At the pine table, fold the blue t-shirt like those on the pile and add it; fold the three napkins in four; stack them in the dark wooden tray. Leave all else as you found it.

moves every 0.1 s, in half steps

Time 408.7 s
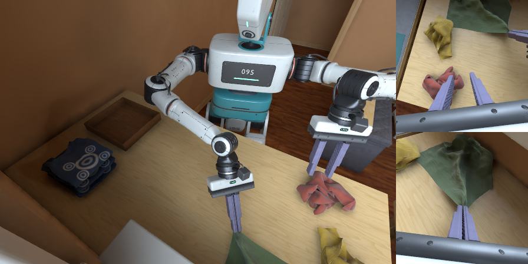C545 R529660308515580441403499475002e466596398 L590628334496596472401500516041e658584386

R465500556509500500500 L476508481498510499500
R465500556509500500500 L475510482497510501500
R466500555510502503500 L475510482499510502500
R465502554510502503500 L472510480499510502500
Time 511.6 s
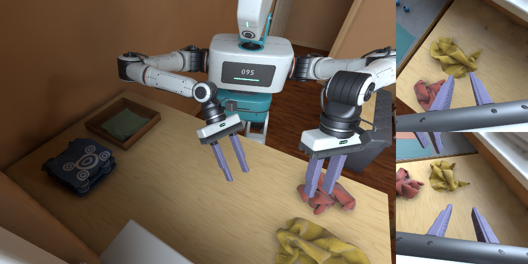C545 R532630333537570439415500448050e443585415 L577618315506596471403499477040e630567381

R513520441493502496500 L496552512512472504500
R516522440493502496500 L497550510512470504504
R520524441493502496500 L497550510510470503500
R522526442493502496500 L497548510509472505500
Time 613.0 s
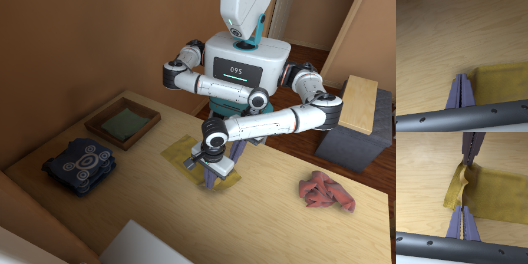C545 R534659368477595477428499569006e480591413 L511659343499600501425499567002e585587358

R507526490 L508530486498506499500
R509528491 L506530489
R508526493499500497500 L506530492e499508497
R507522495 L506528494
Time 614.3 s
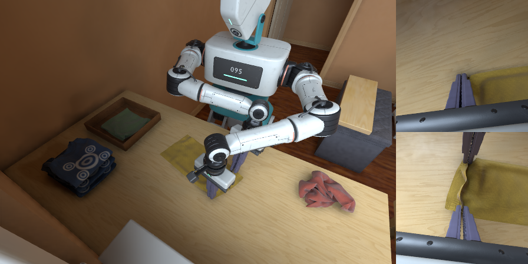C545 R536668365479595478428500569006e483596412 L513670340500600500427500569002e586591357

R504494497 L504502497
R505494496500500500522 L506502494500500500525
R505494496 L506502492
R506494494500498500510 L508502493500500500507
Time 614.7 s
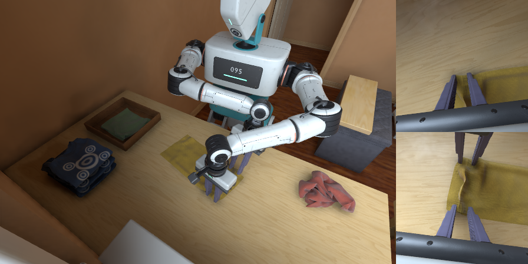C545 R537667365479595478428500569028e484596412 L514670339500600500427500569027e586591356

R506492494 L508502493
R506492494500500500505 L506502492500500500505
R505494496 L506502492
R505494496 L507502495
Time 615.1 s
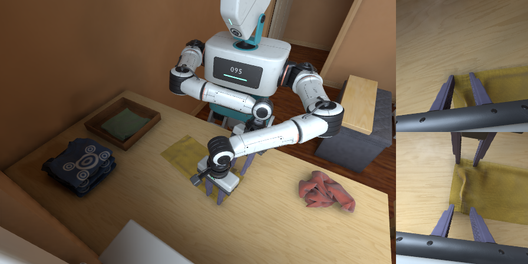C545 R538665364479595478427500568040e486595412 L515670337500600500427500568038e588591356

R505494496 L505502496
R502494496 L504502497
hold
L501502498
hold
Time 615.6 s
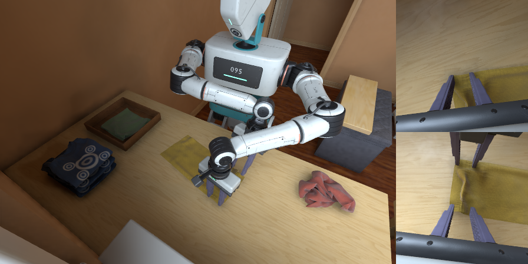C545 R539664363479595478427500569040e486595412 L516670336500600500427500568038e588591356

hold
R496500498501500498497 L499498502
R493500496505500496491 L499492502501500498500
R489500492510498490500 L499482502504500497500
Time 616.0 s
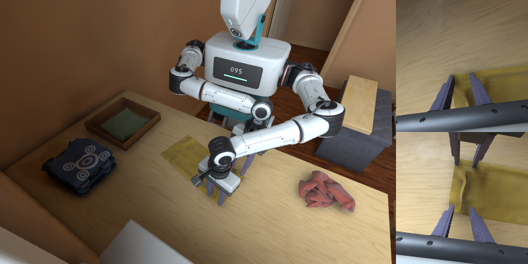C545 R538664362481596480427500568031e486595412 L516669337501600500427500568039e588591356

R485502490514498487486 L499474502
R484504492514498487500 L497474501503502499500
R488504493514498487500 L495476504504502497500
R491506495509500491500 L489480508502500496500
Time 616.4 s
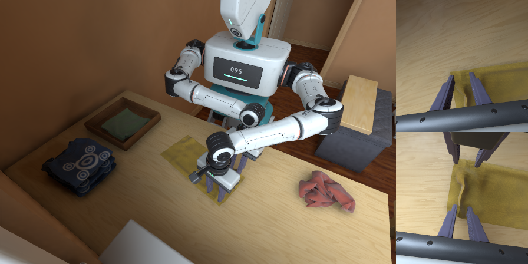C545 R535664360491599491426500567025e481598412 L516663337502600503428500569039e586589357

R495512497505500496500 L484484512
R498514499502500496500 L482488517501500498500
R498512499502500496500 L482492517
R496510500 L480494516
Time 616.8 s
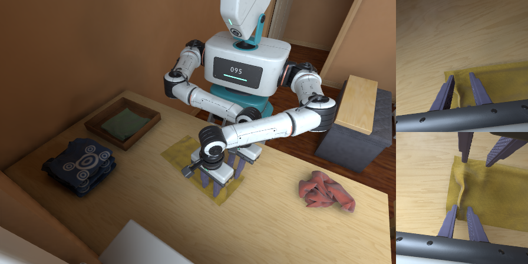C545 R534667360494600493426500567025e480600413 L512661340504600503428500569039e582588358

R495512502503500499500 L480492516
R493512505 L479494518
R491510509 L482494517
R490508510500500500497 L484496514
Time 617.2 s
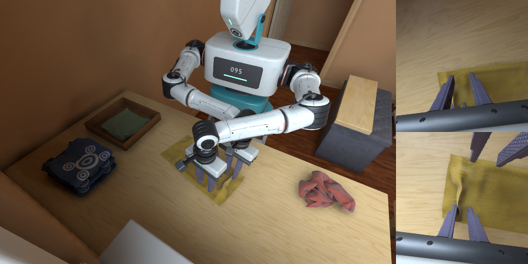C545 R532670361494600494426500567025e479601413 L507659345504600503428500569039e578588359

R493506510500500500509 L487498511
R494504508 L491500509
R494506506 L494500508
hold
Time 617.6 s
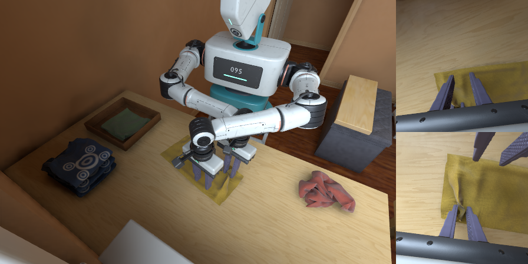C545 R531670363494600493426500567023e476601414 L505659346504600503427500569039e576587360

hold
hold
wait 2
R499506502500500500508
hold
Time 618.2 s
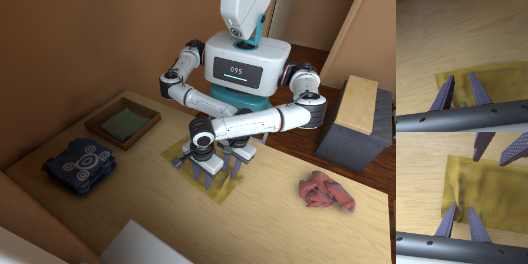C545 R531670363494600494426500567032e476601414 L505659346503600503428500569039e576587360

R500506500500500500508
R501506498
R505506496500500500508
R506506494
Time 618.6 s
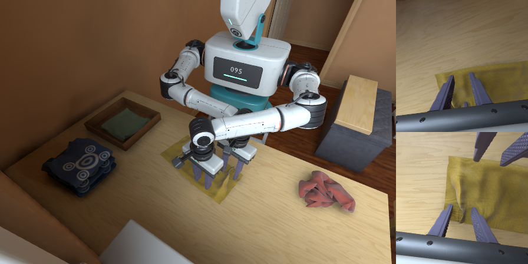C545 R532670362494600494426500567048e477601413 L505659346503600503428500569039e576587360

R506506494500500500508
R508506493
R508504493500500500507
R508504493
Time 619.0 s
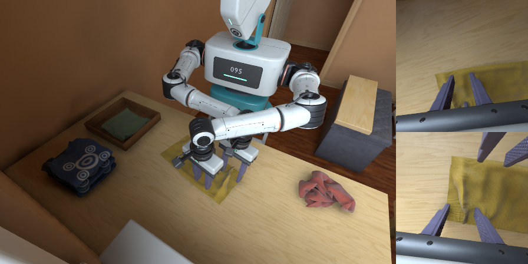C545 R533670361494600494426499567062e479601413 L505659346503600503428500569039e576587360

R508506493
R506506492
R506504492
hold
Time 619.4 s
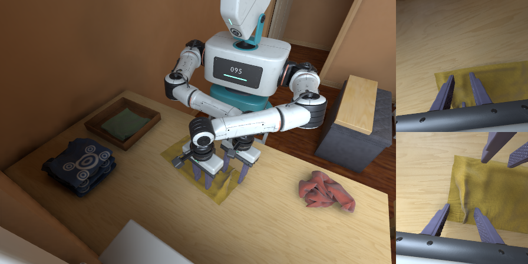C545 R534670360494600494426499567062e481601412 L505659346503600503428500569039e576587360

hold
hold
R501500498 L498500499503500499500
R501496498 L498500499504500497500
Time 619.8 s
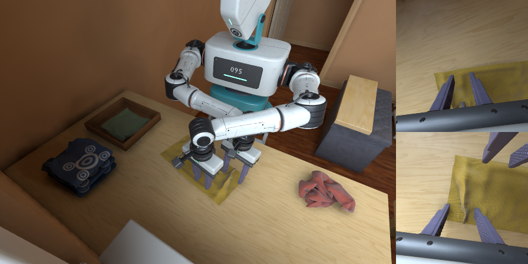C545 R534670360494600494426500567062e481601412 L505659346504600504428500569039e576588360

Le492486507
Le495472509
R502498501500500500497
R499492502 L497498501503500499500e487490507
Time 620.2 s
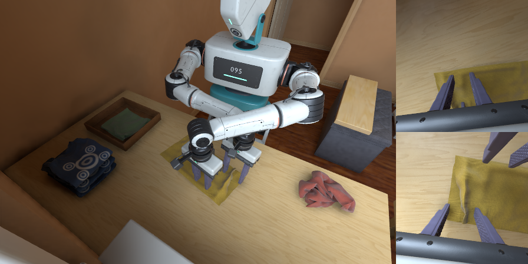C545 R535669360494600494426500567063e481601412 L505659346505600505428500569039e574584362

R497482501501500498500 L496498500505500496500
R497482501 L496496500505500496500
Le486490509
Le493478510
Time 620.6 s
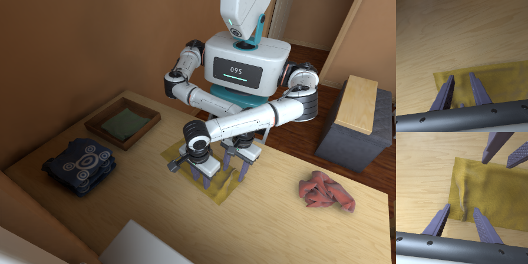C545 R534666360495600495426500567060e481600413 L504659346507599508427500569039e571583364

R497498501500500500492 L497498501
R494492503 L494498503502500496500e484492514
R487490507501500498487 L491496504e476494515
R481492510 L489494508504500497500
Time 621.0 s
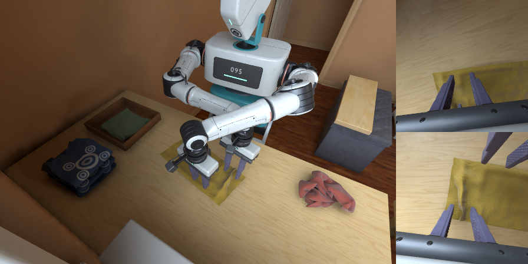C545 R533665360495600495426500567042e479599413 L503658347508599508427500569039e567581366

R483494511500500500491 L490496506
R487498507 L489500508
R491508504 L489500508e486496509
R496520503 L490500506e485494510
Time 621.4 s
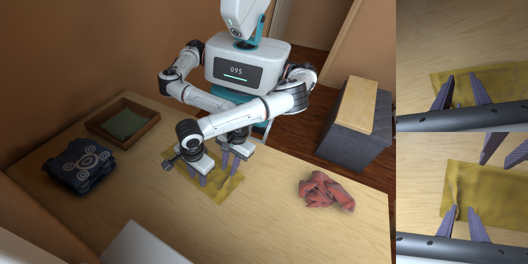C545 R530665362495600495426500567030e475599414 L501658349509599510427500569039e564581368

R499524502 L490498506e490498506
R500520500e501520498 L492500507
R500516500e504516497 L494500506
R501512498 L495502504
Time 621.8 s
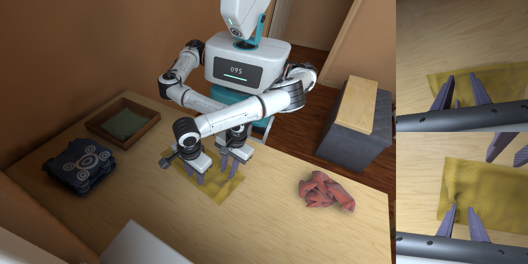C545 R529669362495600495426500567029e475602414 L499658350509599510427500569039e563581369

R500508500
R500506500 L499500502
hold
hold
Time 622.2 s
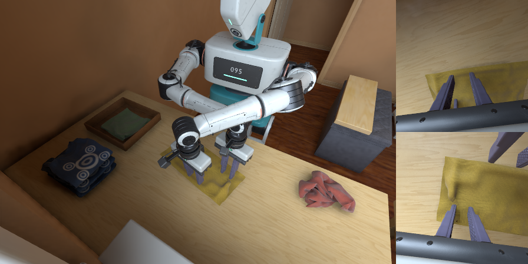C545 R530670362496600494426500567029e475603414 L499658350509599510427500569039e562581369

R500506500502500501508
hold
hold
R502506501
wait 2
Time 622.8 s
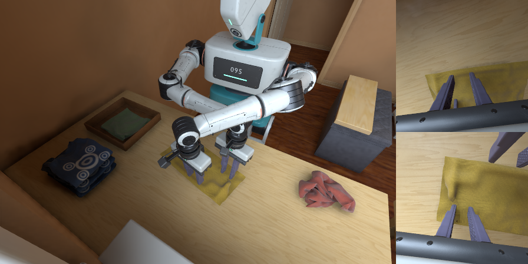C545 R530670362495600495426500568029e475603414 L499658350509599510427500569039e563581369

hold
hold
R501506498500500500509
R504506497
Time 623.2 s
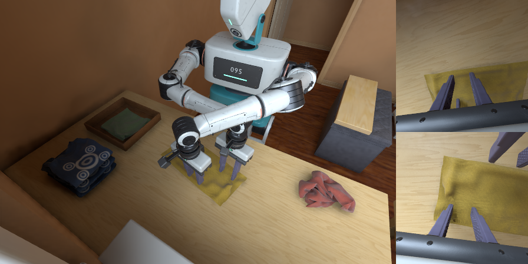C545 R530670362495600495426500568046e475603414 L499658350509599510427500569039e563581369

R505506496500500500508
R505506496
R507504495500500500508
R508504493
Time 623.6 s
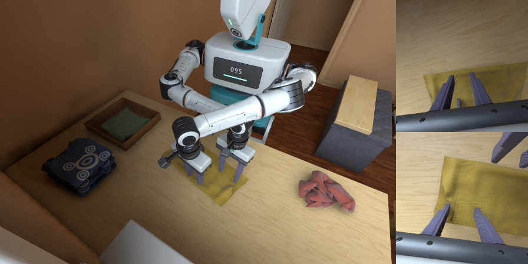C545 R531670361496600495426500568061e477603413 L499658350509599510427500569039e563581369

R508504493502500501507
R507504495
R507506495
R507506495
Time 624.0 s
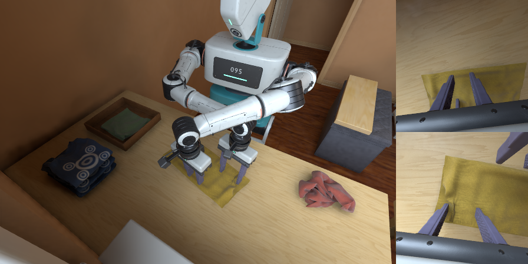C545 R532670360495600495426500568068e479603413 L499658350509599510427500569039e563581369

R506504494
hold
hold
hold
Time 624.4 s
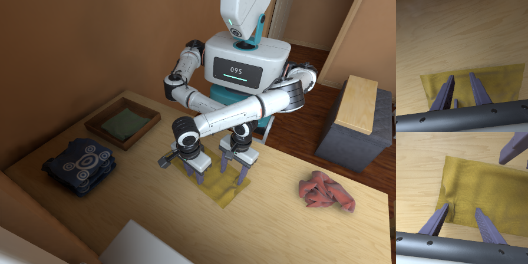C545 R533670359495600495426500568068e480603413 L499658350509599510427500569039e563581369

R500506500498500499500
R500506500496498498507
hold
R501506498500500500500
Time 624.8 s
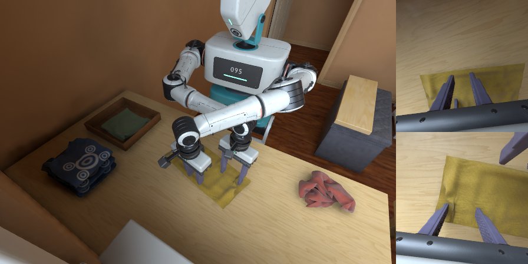C545 R533670359496600494426501567068e479603413 L499658350509599510427500569039e563581369

hold
hold
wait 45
R500506500500500500506
hold
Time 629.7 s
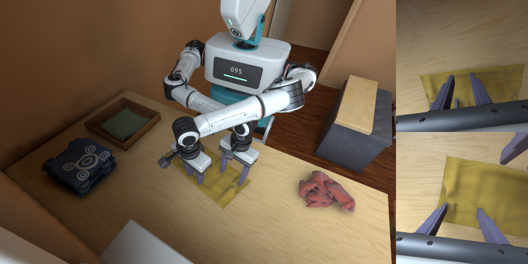C545 R533670359496600494426501567075e480603413 L499658350509599510427500569039e563581369

R501506498498500499508
R504506497
R504506497
R505506496
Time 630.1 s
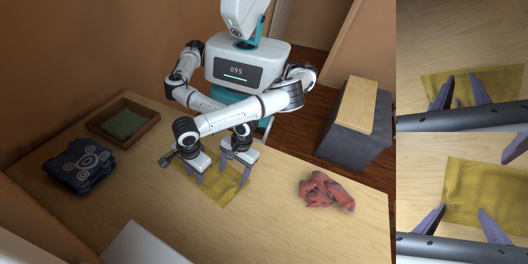C545 R534670359496600494426501567083e481603412 L499658350509599510427500569039e563581369

R505506496501500498497
R504506497499500497490
R501506498498500499490
R501506498498500499509
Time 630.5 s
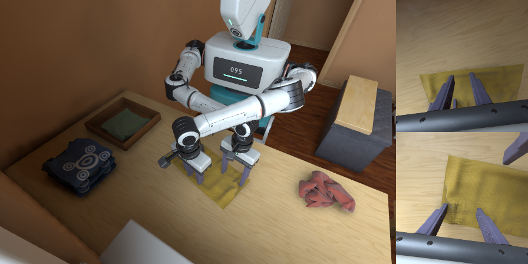C545 R534670358496600494426501567073e481603412 L499658350509599510427500569039e563581369

hold
hold
hold
hold
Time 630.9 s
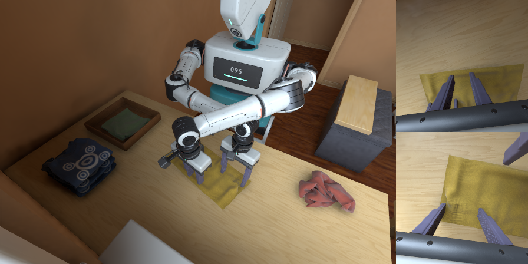C545 R534670358496600494426501567082e481603412 L499658350509599510427500569039e563581369

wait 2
R500496500499500502497
R498486499 L498500499497500501500
R500486500497500501500 Le499486506
R500494500 Le493478512
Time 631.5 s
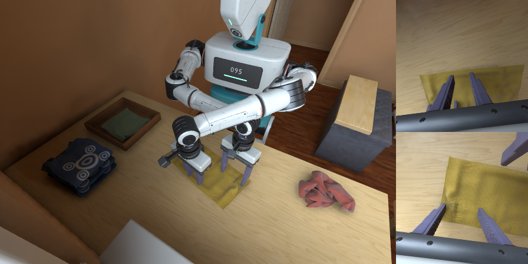C545 R534668358495600494426501567081e481601412 L498658350509599509427500569039e562580370

L499500502e490478515
Le489480517
R498490504498500504494 L497500501499500502500e494480515
R493466510495500509500 L495500502497500505500e502480508
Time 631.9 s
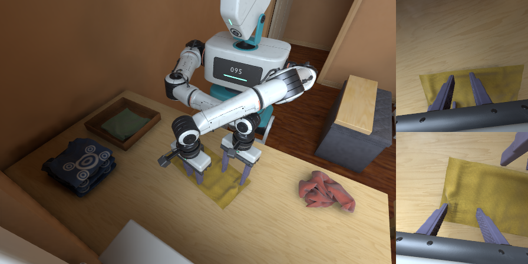C545 R534667358494600492426501567073e481601412 L498658350508599509427500569039e561575373

R487454520493502510491 L493500505494502506500e508484502
R477462535491502509500 L491500509495502504500e508492498
R471474546491502509492 L490498510496502503500e508496498
R468484551492502511500 L491500509496502503500e508498498
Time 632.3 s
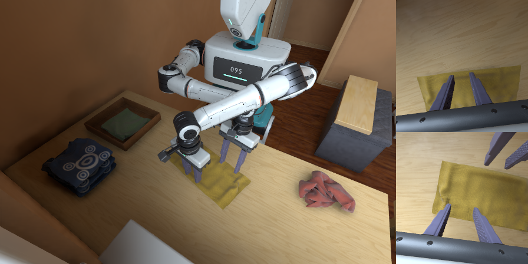C545 R530658365487598485427501568056e474594415 L496658352505600505428500570039e562573373

R467492553492502511491 L491502509495500504500e506498497
R469498554491502509500 L490502510495500504500e506498497
R471502550494502508495 L490502510495500504500e506498497
R476506541495502509500 L494504508498500504500e507500495
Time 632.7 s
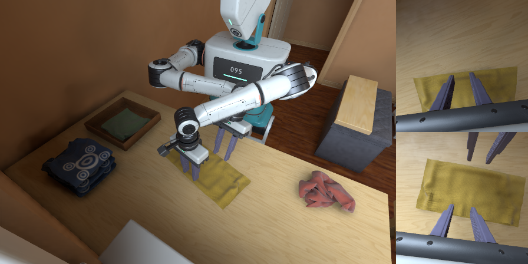C545 R523658377480596478428501569042e466592418 L494658354502600501429501570039e563572372

R480506533496502507500 L495504504498500504500e507502495
R488506523497502505500 L496504503e505504496
R492504514 L498502504499500502500e505502496
R496502507500500500500 Le505502496
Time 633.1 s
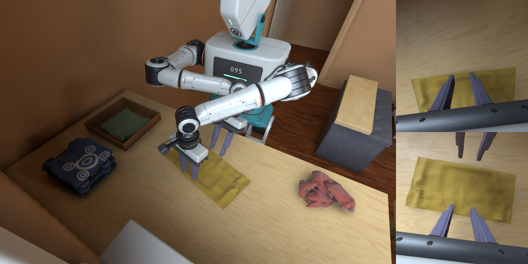C545 R519659382476594476429500570042e464591419 L493659355500600500429500570039e564573371

R499502502500500500497 L500500500
hold
hold
hold
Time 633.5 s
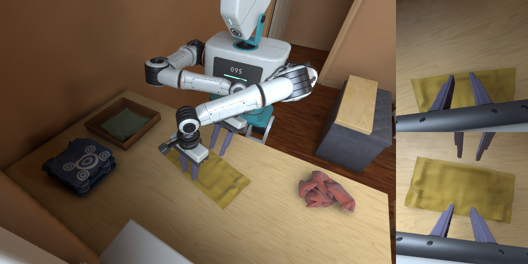C545 R519659382476594476429500570039e463591420 L493659355500600500429500570039e565573371

hold
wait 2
R502502501 L503504504
R503504499499502502500 L506510506500502500500
R504508500496502503500 L509518509500504500500
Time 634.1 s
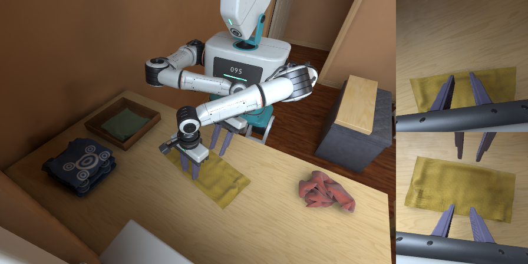C545 R520659382475594476429500570039e464591419 L494660356500600500429500570039e565573371

R506510501496504503500 L511528513500504500500
R504512500 L510532510
R505510498499502502500 L506534506500502500500
R505508498499502502500 L503530504
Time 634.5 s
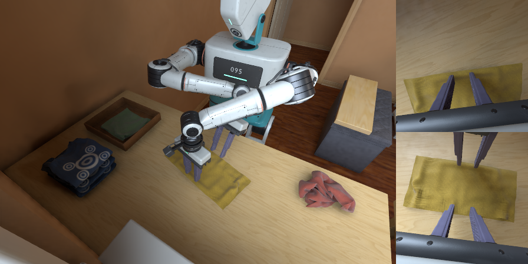C545 R521662382473593474431500572039e466592418 L496666358500600500431500572039e566575369

R503506499 L503524504
R500504500 L501518503
R500504500 L500512500
L500506500
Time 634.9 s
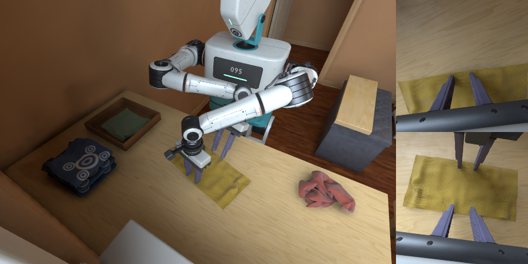C545 R521663382473593474431500572039e467593418 L496670358500600500431500572039e566576369

hold
hold
L500506500500500500490
hold
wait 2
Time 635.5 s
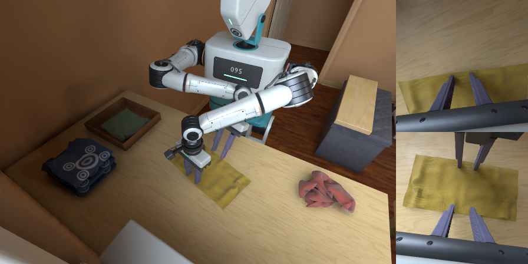C545 R521663382473593474431500572039e467593418 L496670358500600500431500572031e566576369

hold
hold
L500504500500502500493
hold
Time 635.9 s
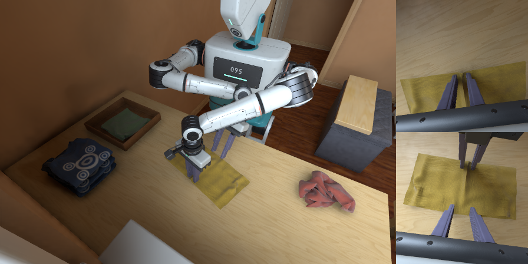C545 R521663382473593474431500572039e467593418 L496670358500600499431500573022e566576369

hold
hold
L500504500502500501492
hold
hold
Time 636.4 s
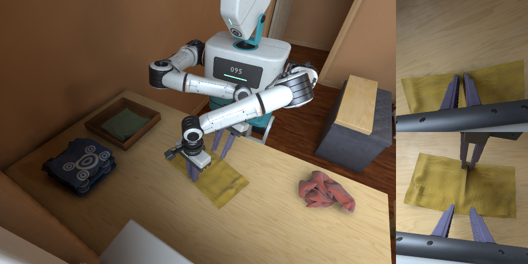C545 R521663382473593474431500572039e467593418 L496670358500600500431500573015e566576369

hold
L499504502500500500493
L499504502500500500493
L500504500500500500495
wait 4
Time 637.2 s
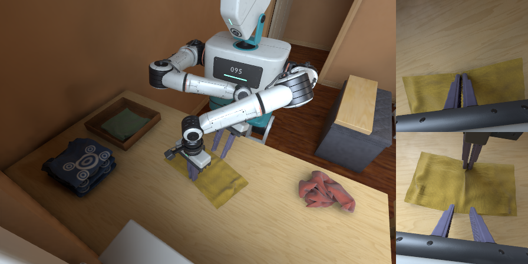C545 R521663382473593474431500572039e467593418 L496670358500600500431500572005e566576369

hold
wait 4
L500502500
L500500500
L496496498
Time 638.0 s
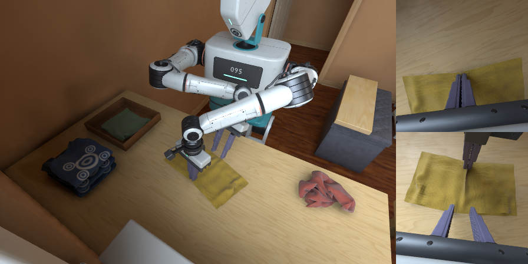C545 R521663382473593474431500572039e467593418 L496670358500600500431500572002e566576369

L496494495
L494496494
L492498494
hold
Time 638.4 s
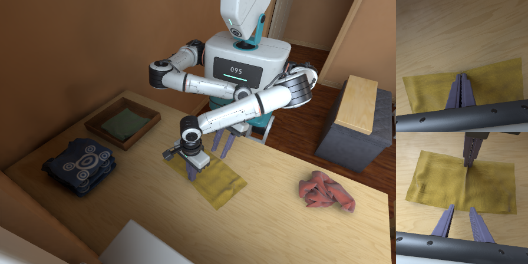C545 R521663382473593474431500572039e467593418 L495669357500600500431500572002e565577369

L496500498
hold
hold
hold
R497502496
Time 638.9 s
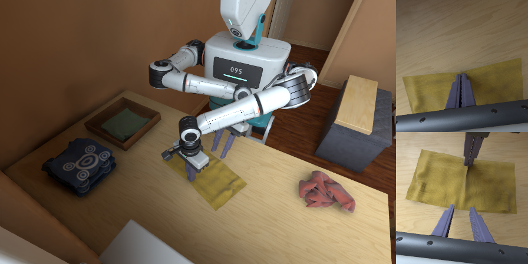C545 R521663382473593474431500572039e467593418 L494669357500600500431500573002e565577369

R494504494500500500497
R491508491
R490512485
R491516486
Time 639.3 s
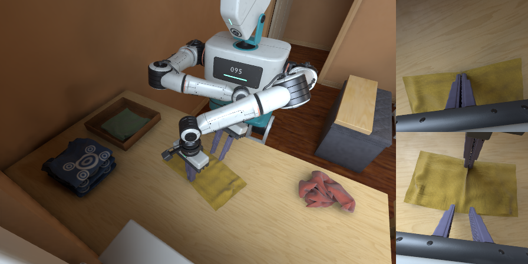C545 R519665380473593474431500572036e466593418 L494669357500600500431500572002e565577369

R493520492
R494518494
R496514495500500500497
R499512497
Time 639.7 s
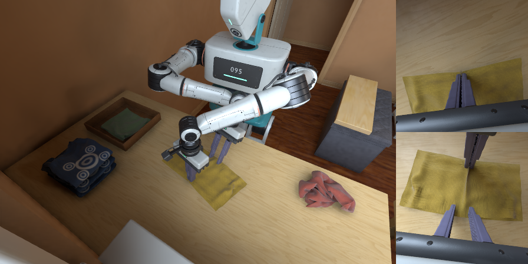C545 R518668378473593475431500572033e465595418 L494669357500600500431500572002e565577369

R501508498
R500506500
hold
hold
R500506500500500500490
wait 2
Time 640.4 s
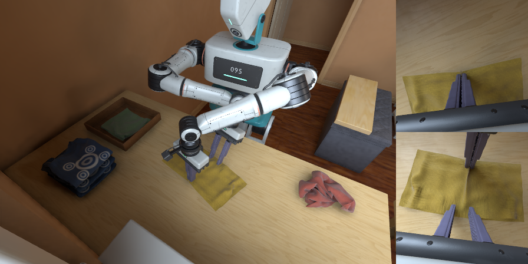C545 R518669378473593474431500572033e465596418 L494669357500600500431500572002e565577369

hold
hold
hold
R499506502500500500490
